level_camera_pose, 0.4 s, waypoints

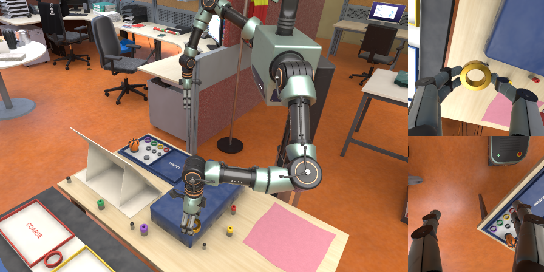R -68 738 1491, 0 100 0, 6 0 -100, 126, tips 0 -75 146, 12 74 147, -12 74 147. L -4 783 644, 0 100 -1, 37 1 93, 48, tips 0 33 145, 12 -32 146, -12 -32 146. Base. Camera 966, 2 55 84, 100 -4 0
R483685623500600500506500400126t500500500i500500500m500500500 L499696411500600499537501593048t500500500i500500500m500500500 B500500500

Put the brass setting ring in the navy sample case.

L501695414500600500577500564033t500486497i500510498m500510498
